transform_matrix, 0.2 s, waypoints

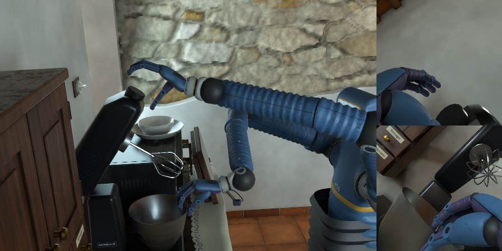R 762 280 171, 63 2 -77, 77 0 63, 20, tips 15 24 145, 22 59 143, 6 60 142, -11 63 137. L 882 279 626, 89 -20 -41, -42 0 -91, 116, tips 15 27 138, 23 -111 142, 6 -111 142, -11 -112 137. Camera 750 1603 932, -1 -95 -32, -100 3 -5
right matrix: -0.011 0.774 0.633 0.762 1.000 -0.002 0.019 0.280 0.016 0.633 -0.774 0.171; gripper: 0.020; thumb: 0.015 0.024 0.145; index: 0.022 0.059 0.143; middle: 0.006 0.060 0.142; ring: -0.011 0.063 0.137
left matrix: -0.184 -0.418 0.890 0.882 -0.979 -0.001 -0.203 0.279 0.086 -0.908 -0.409 0.626; gripper: 0.116; thumb: 0.015 0.027 0.138; index: 0.023 -0.111 0.142; middle: 0.006 -0.111 0.142; ring: -0.011 -0.112 0.137

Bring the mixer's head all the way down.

right matrix: -0.011 0.774 0.633 0.736 1.000 -0.001 0.019 0.280 0.015 0.633 -0.774 0.206; gripper: 0.037; thumb: 0.015 0.014 0.145; index: 0.023 0.068 0.143; middle: 0.006 0.070 0.142; ring: -0.011 0.074 0.137
left matrix: -0.184 -0.418 0.890 0.881 -0.979 -0.001 -0.203 0.279 0.086 -0.908 -0.409 0.626; thumb: 0.015 0.026 0.139; ring: -0.011 -0.111 0.137
